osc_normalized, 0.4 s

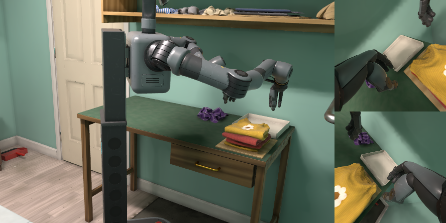R 660 -83 205, 1 0 -100, 45 89 1, 40, tips 17 18 123, 26 75 125, 6 75 125, -15 75 121. L 493 69 201, 1 1 -100, -84 -55 -1, 40, tips 17 -18 124, 26 -75 125, 6 -75 125, -15 -75 121. Base. Camera -201 -1499 637, 22 93 -29, 98 -22 3

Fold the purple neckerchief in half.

[0.002, 0.015, 0.001, 0.000, 0.000, 0.000, 0.15, 0.000, 0.000, 0.000, 0.000, 0.000, 0.000, 0.000, 0.000, 0.000, 0.000, 0.000, 0.000, -0.002, 0.005, -0.002, -0.013, -0.007, 0.014, 0.16, 0.000, 0.000, 0.000, 0.000, 0.000, 0.000, 0.000, 0.000, 0.000, 0.000, 0.000, 0.000, 0.000, 0.000, 0.322]
